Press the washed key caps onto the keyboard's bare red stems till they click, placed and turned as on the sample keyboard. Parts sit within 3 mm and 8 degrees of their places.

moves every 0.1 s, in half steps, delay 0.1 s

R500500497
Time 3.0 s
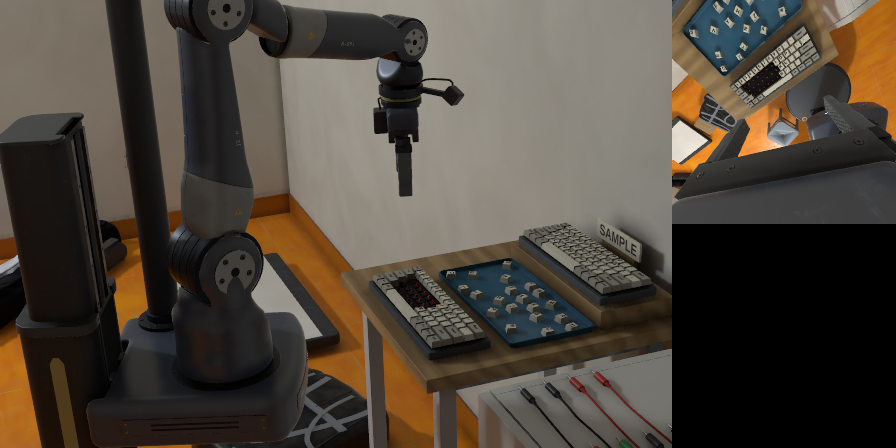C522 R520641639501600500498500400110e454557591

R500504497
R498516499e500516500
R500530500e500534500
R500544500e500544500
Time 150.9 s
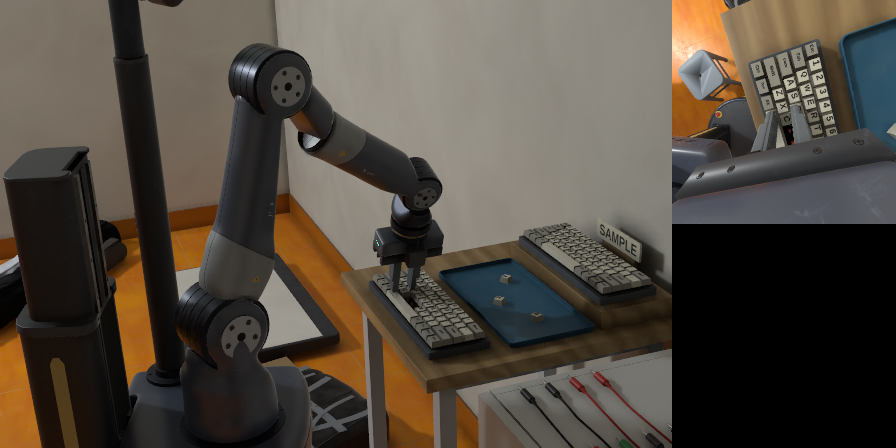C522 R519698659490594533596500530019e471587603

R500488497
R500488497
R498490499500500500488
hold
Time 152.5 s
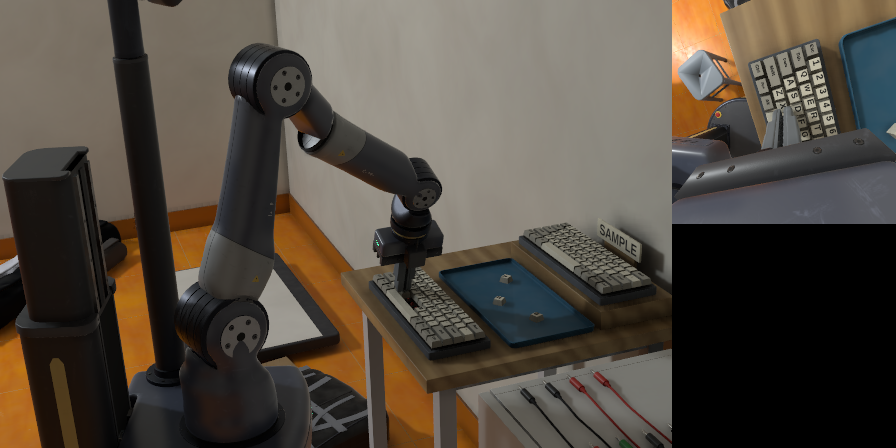C522 R519698659490594533595499530003e471587603

hold
R498500499
R503486500499498502517
R516476505500494500500
R536474513500488500500
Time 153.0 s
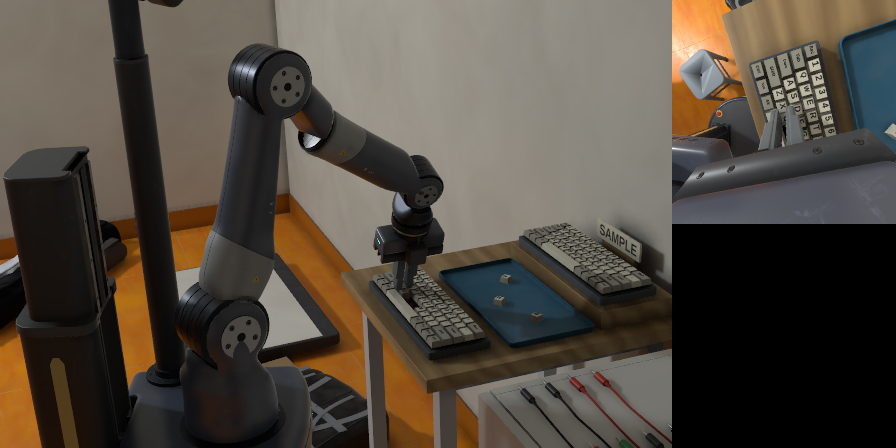C522 R519696659489594533595500531014e471587603

R565482524500476500500
R591488533500468500500
R606494537500462500500
R609498540500460500500
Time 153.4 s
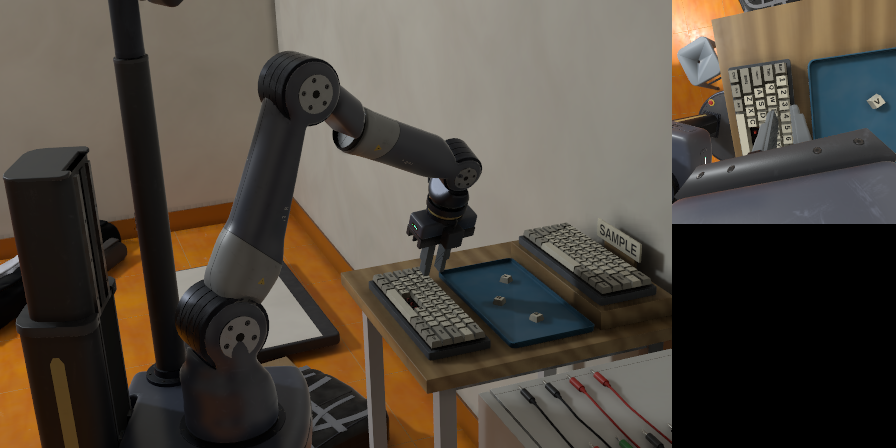C522 R535692665483594530587500549020e481592608

R607502539503462500500
R601506536503466500500
R586512530501470498500
R564516522501478498500
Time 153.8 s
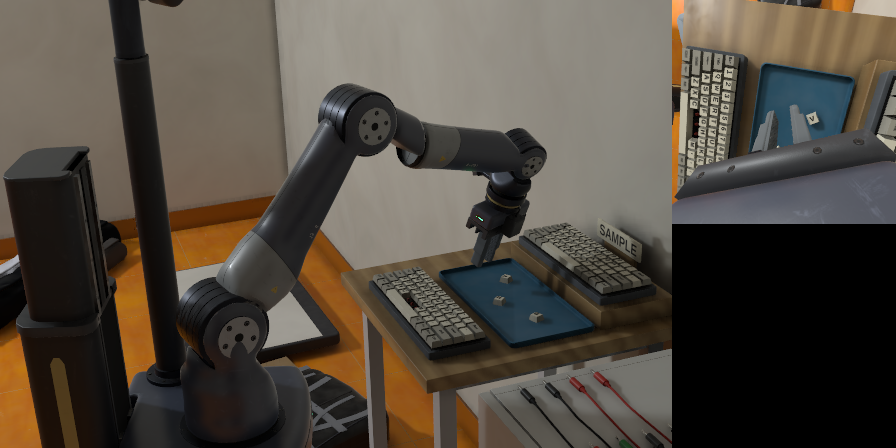C522 R558694673475594524570501571020e501608618

R537512514501488498500
R516506505501494498500
R504500501
hold
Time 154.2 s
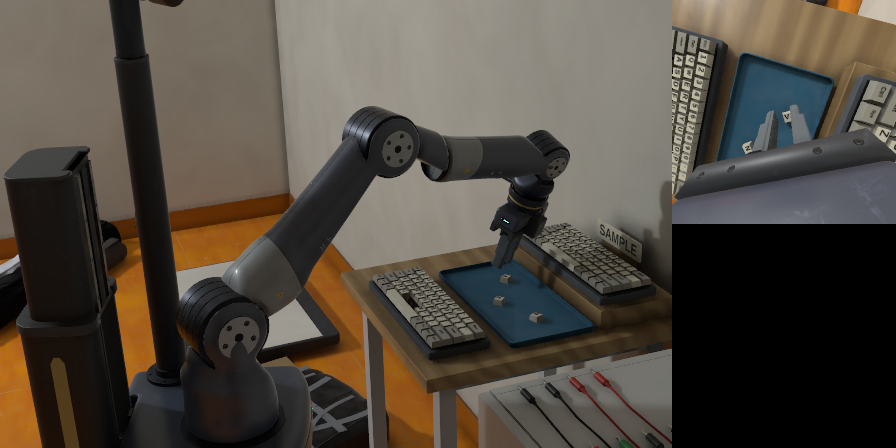C522 R565697676473594522563500577020e510618622

hold
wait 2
R498510499
R501522498
R501526498
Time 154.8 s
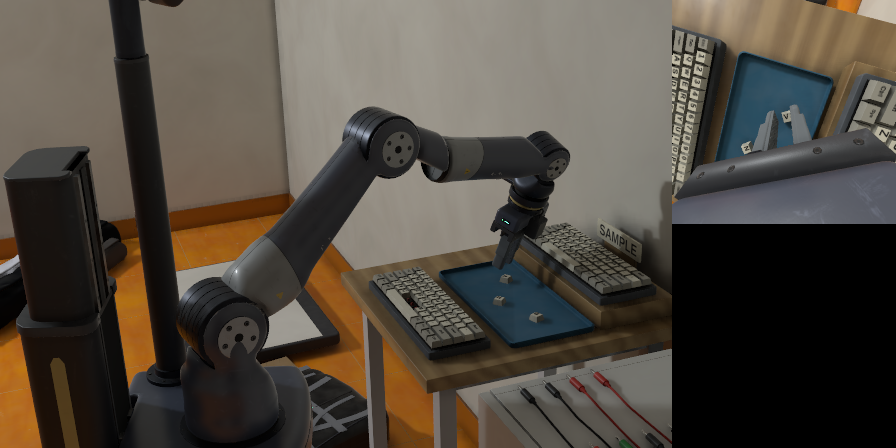C522 R565698676473594522564500577020e510619623

R498520499
R498512499
R498504499500500500492
R498500499
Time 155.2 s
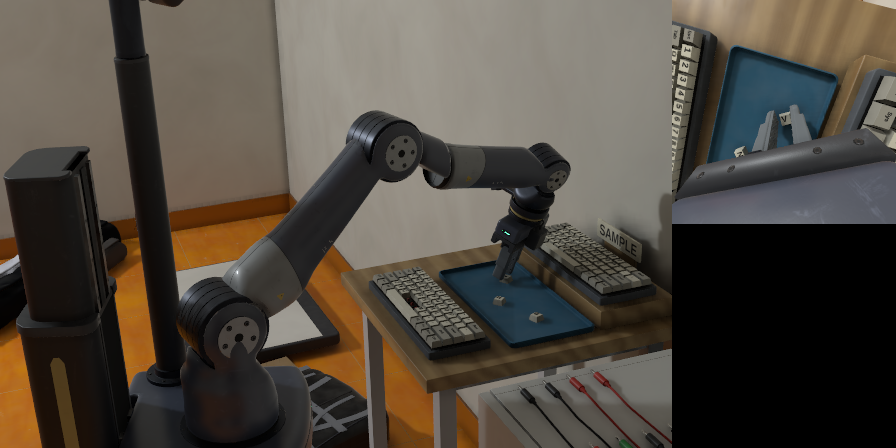C522 R566702676473594522564500577020e511620623

hold
hold
R498496499
R498486499
R497474498500504500500
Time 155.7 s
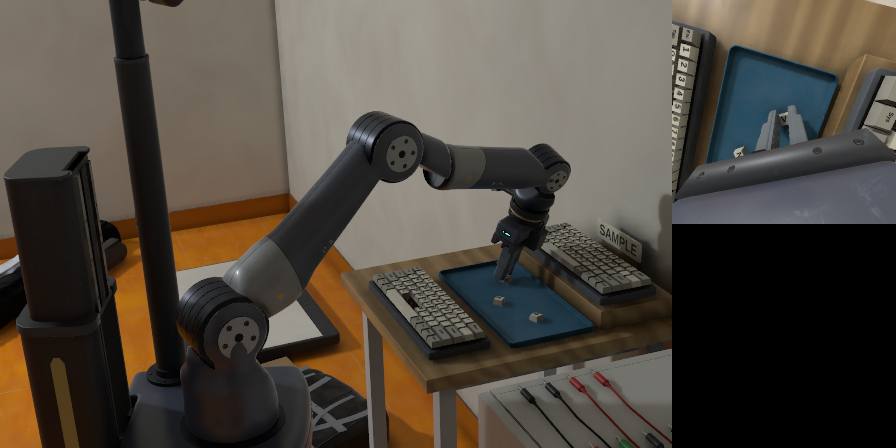C522 R566703676473594522564500577015e511621623

R483466492500520500500
R467462484500542500500
R449464475498572499500
R432472467498598499500
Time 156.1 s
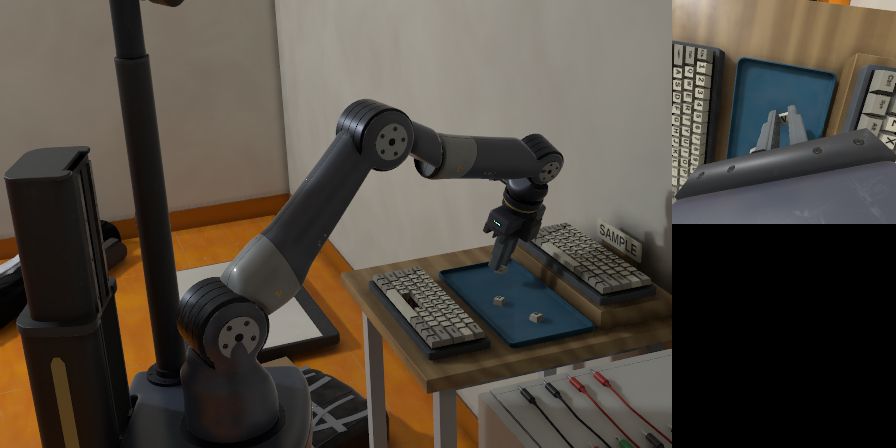C522 R562696675477594526575500566014e506613620

R423482462500610500500
R423492459500610500500
R428498459500602500500
R433500460498596499500
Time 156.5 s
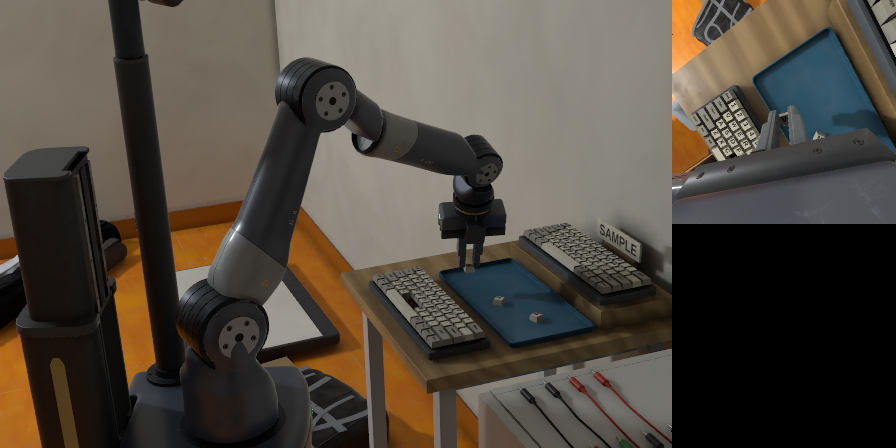C522 R549692668499594535600500504014e484593609

R438502462499588502500
R443502463499584502500
R447504464499578502500
R449506468500574500500
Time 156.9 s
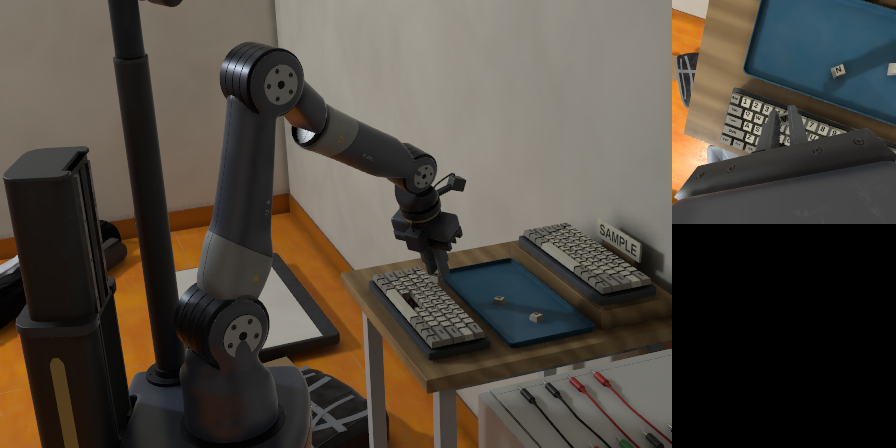C522 R534692659523594525574500433014e467586602

R452508470500568500500
R465506477500552500500
R483504486500528500500
R495502493500512500500
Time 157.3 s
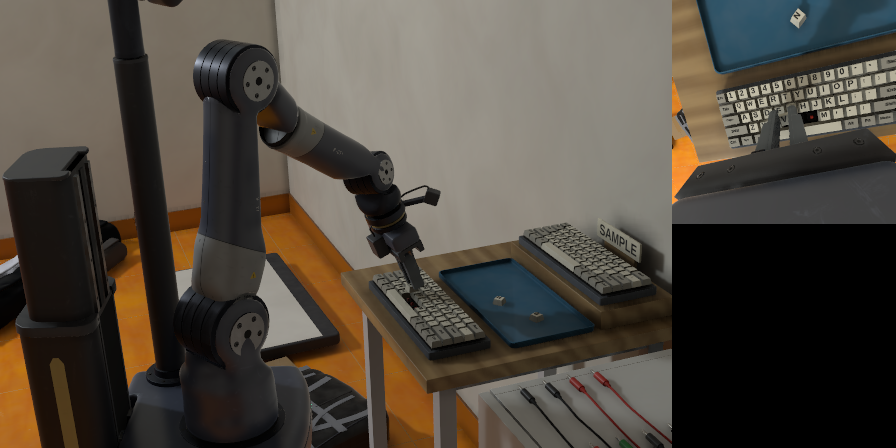C522 R524694653533594512534500406014e459584600

R498500496
hold
hold
hold
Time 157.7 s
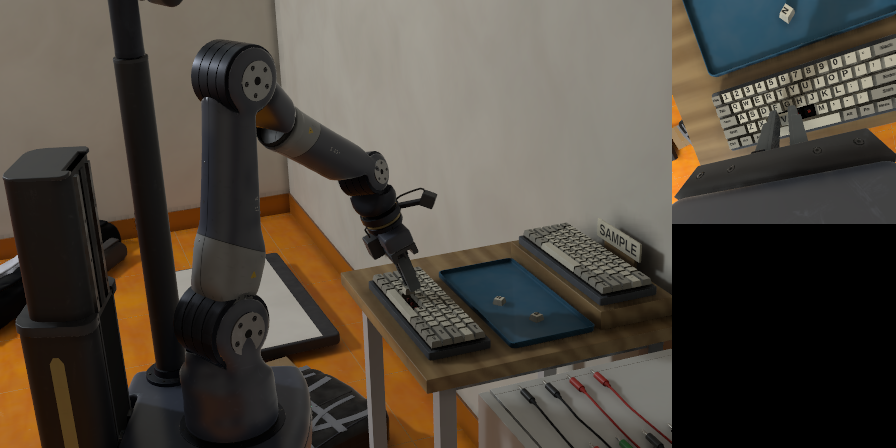C522 R523694652533594510529500404014e459584599

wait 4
R500500500
hold
hold
R500506500500498500500
R499512502
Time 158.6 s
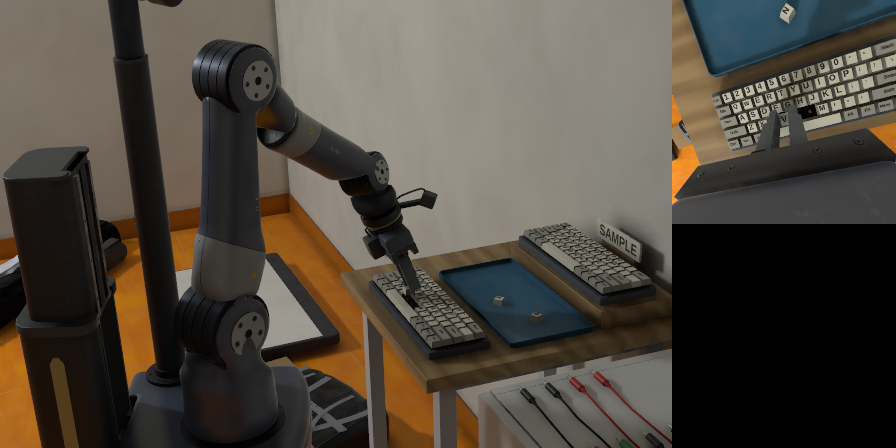C522 R523694653533594510529500404014e459584600

R497514500502498501500
R498512499
R500508497
R500504497500500500504
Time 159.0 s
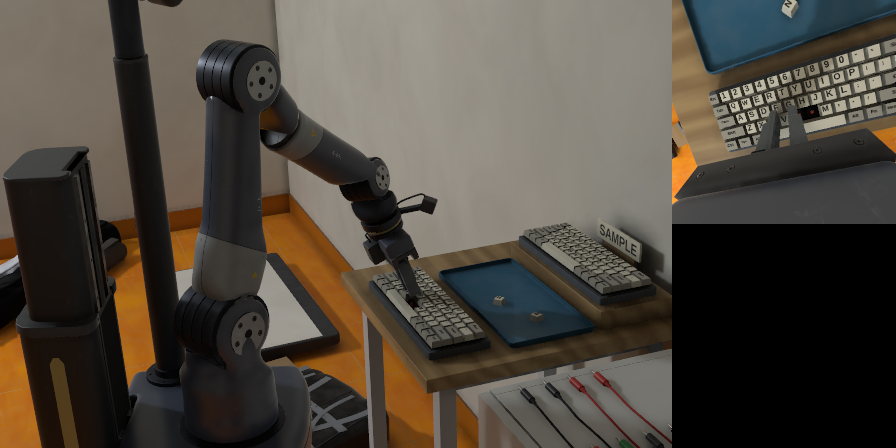C522 R523697653533594511531500405014e461585601

hold
hold
hold
R500500500
R500494500
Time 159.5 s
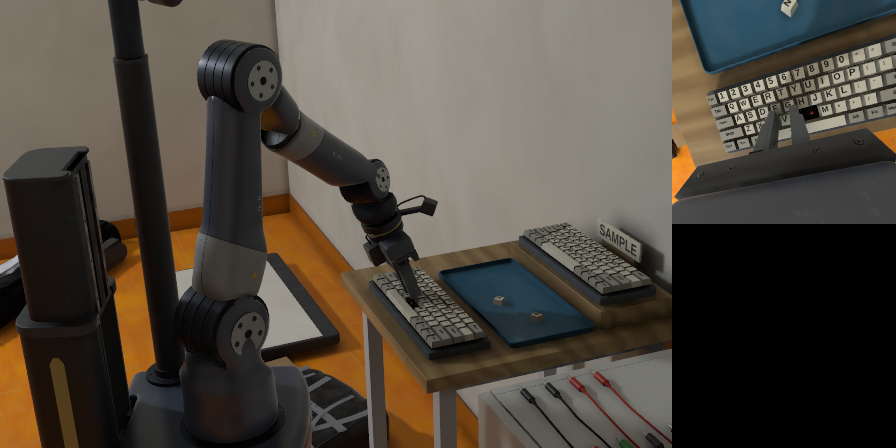C522 R523697653533594511531500405018e461585601

R500490500
R498488499
R498490499500500500488
hold
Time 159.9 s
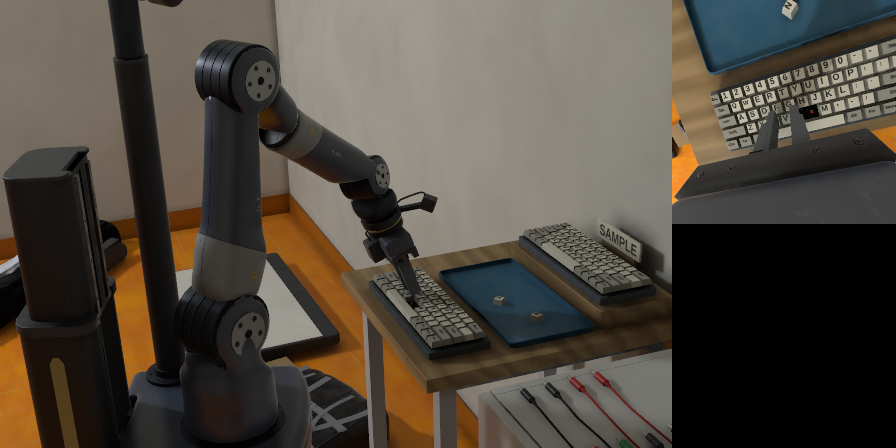C522 R523696653533594511531500405018e460585600

R501496498
hold
hold
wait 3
R498508499
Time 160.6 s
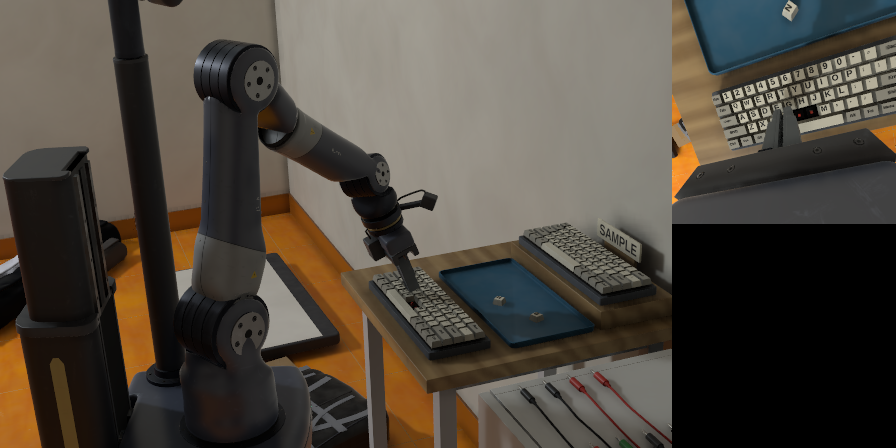C522 R523695653533594511531500405003e460584600

R498516499
R500520497
R500518497
R500516497
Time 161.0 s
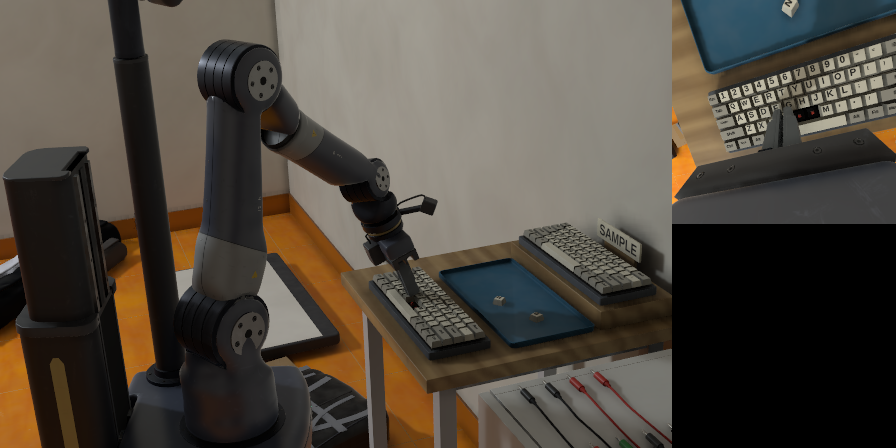C522 R523697653533594511531500405003e461585601

hold
hold
R501502498
R504488498499500502517
R522478492500496500500
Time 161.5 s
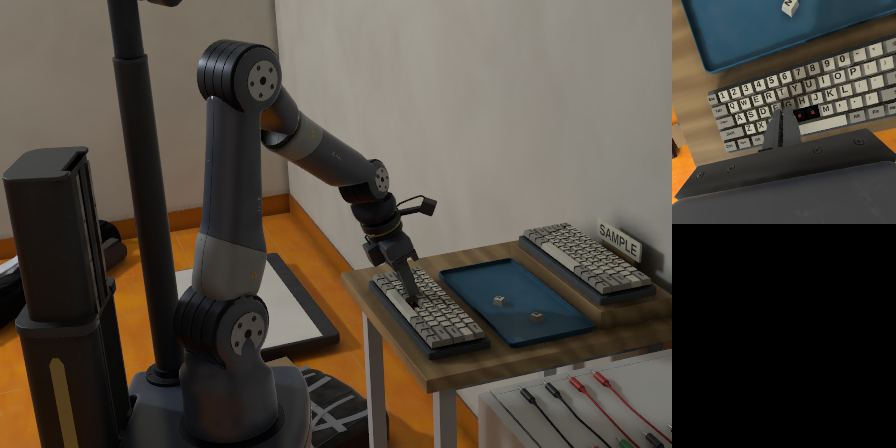C522 R523698653533594511531500405003e461585601

R544478483500492500500
R577482474500488500500
R606488466500484500500
R615494464500482500500
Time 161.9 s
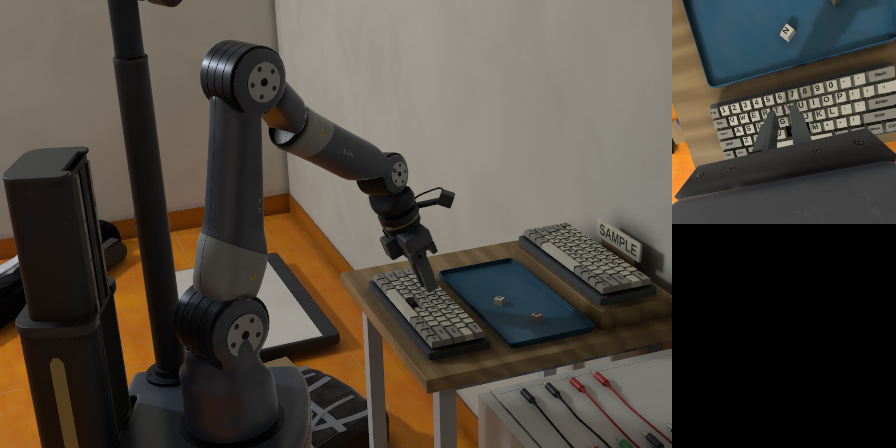C522 R533693650532594513536500407020e463585600

R619498462500482500500
R619500462500482500500
R612504464501482498500
R594512467501484498500
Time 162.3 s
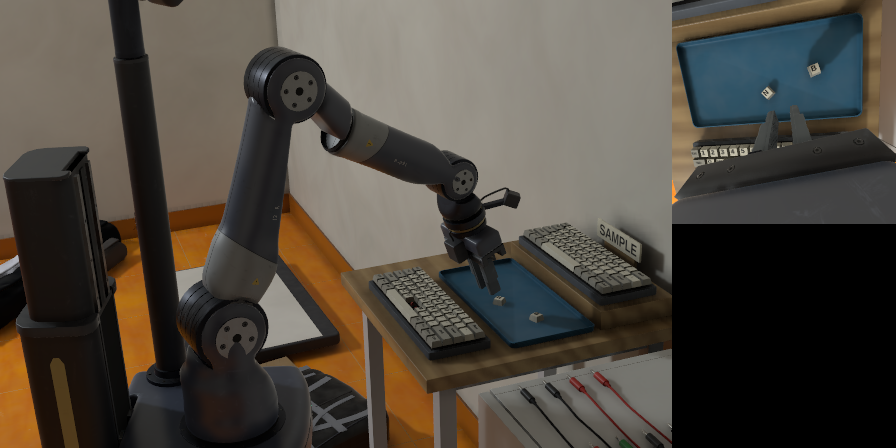C522 R559693642529594517548500412020e479590602

R574518474498488499500
R544514486498492499500
R519506495
R505502497
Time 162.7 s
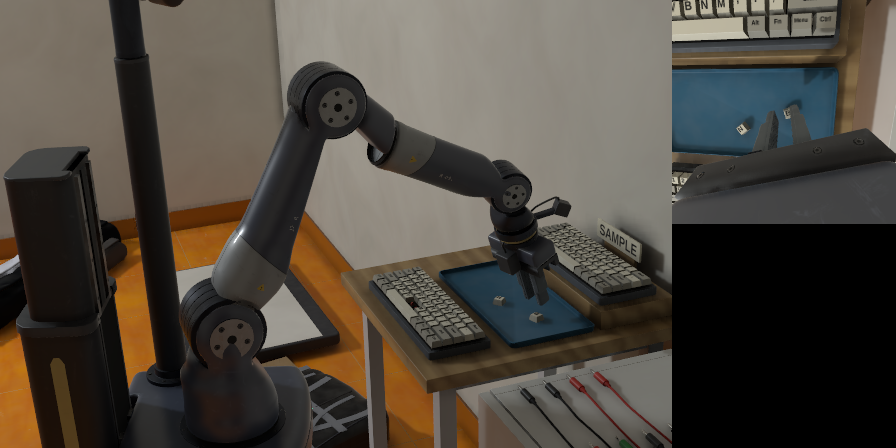C522 R575696637528594519556500417020e491595602

hold
hold
hold
hold
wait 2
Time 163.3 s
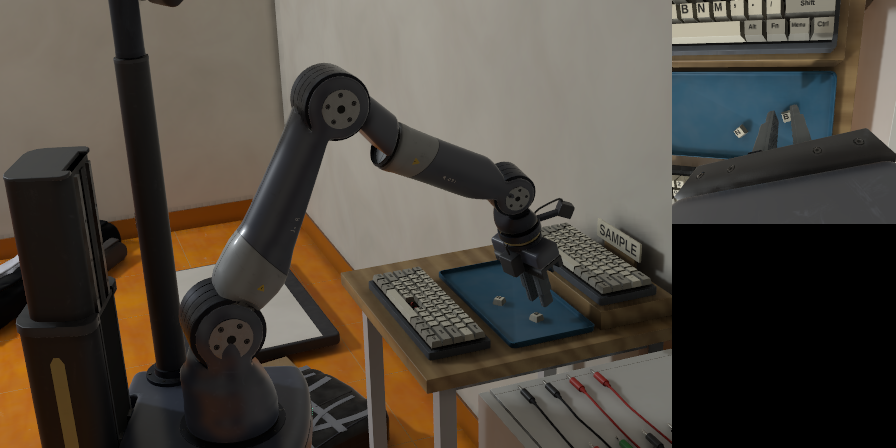C522 R576697637528594519556500417020e492596602

hold
R497498500
hold
R498498499
hold
R500500497
R498510499
R498522499
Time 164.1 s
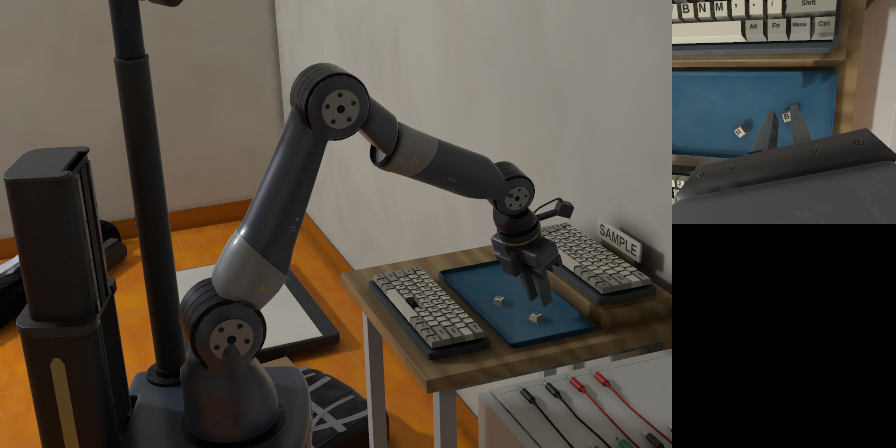C522 R576697637528594519556500417020e492596602

R498526499
R498520499
R498512499
R498504499500500500492
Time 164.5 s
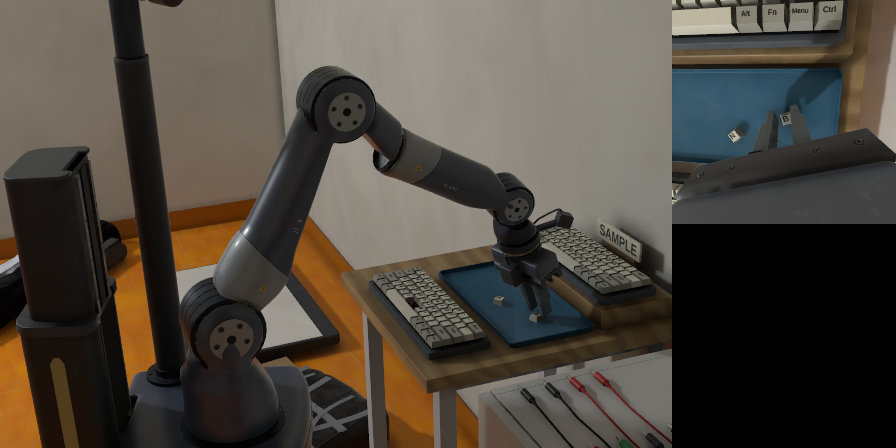C522 R576702637528594519556500417020e494597603

hold
hold
hold
R498496499
R498486499
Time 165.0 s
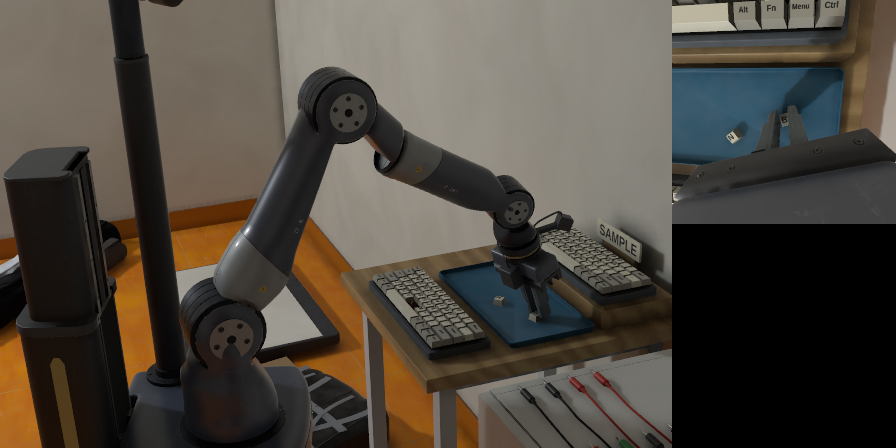C522 R576702637528594519556500417015e494597603

R496476499
R480466502501502498500
R458462508500506500500
R424466516500512500500
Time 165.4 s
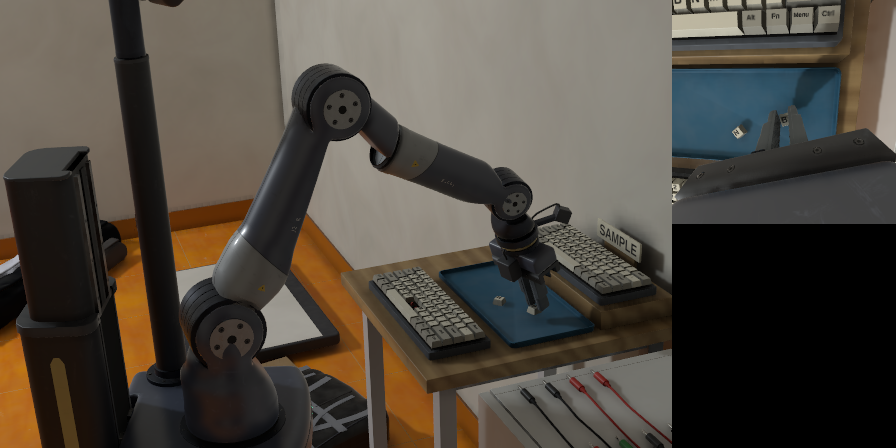C522 R575699637528594519556500417015e491595602

R396474522500518500500
R382484524500520500500
R382494524500520500500
R383500525500520500500
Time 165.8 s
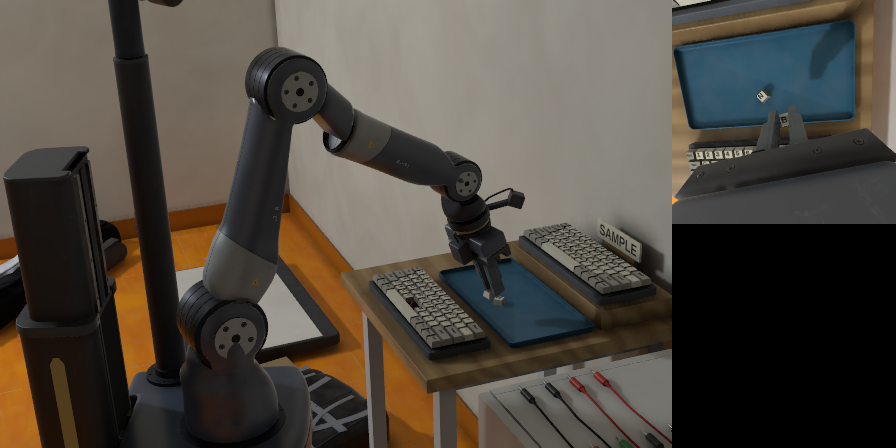C522 R554692642531594516546500411015e474588601

R386502525500518500500
R406506520500516500500
R428510514500512503500
R458508508500508503500
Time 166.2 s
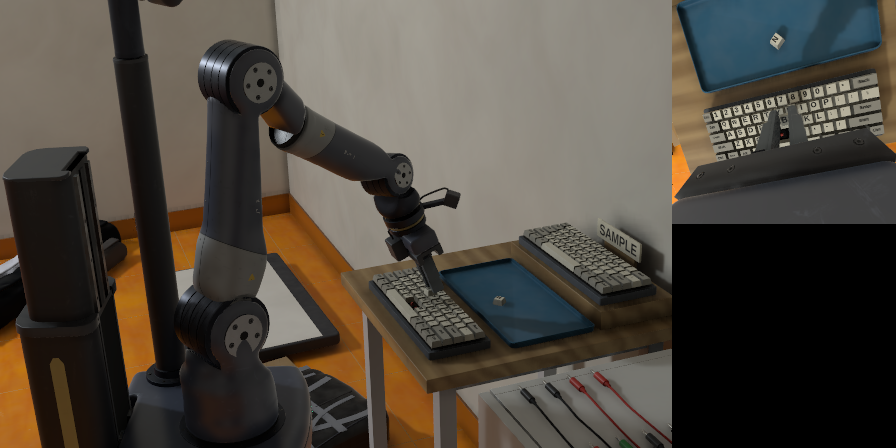C522 R530693647533594511533499406015e460584598

R480504502
hold
hold
hold
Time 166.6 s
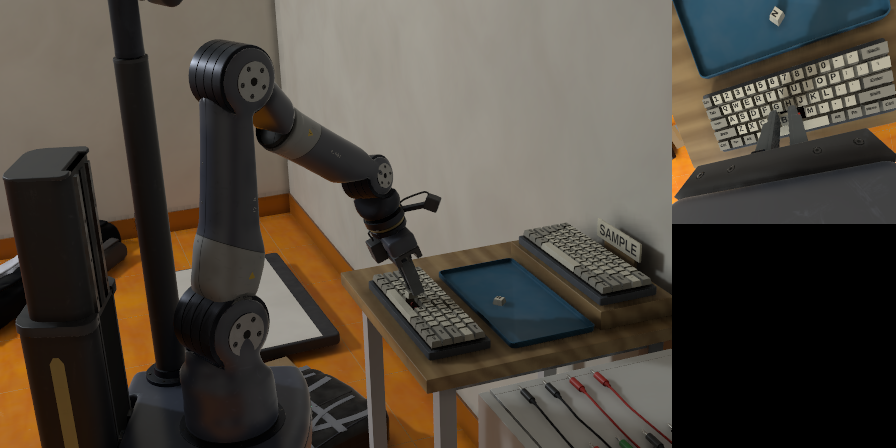C522 R524694648533594510530500405015e458584598

hold
hold
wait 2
R500506497
R500512497
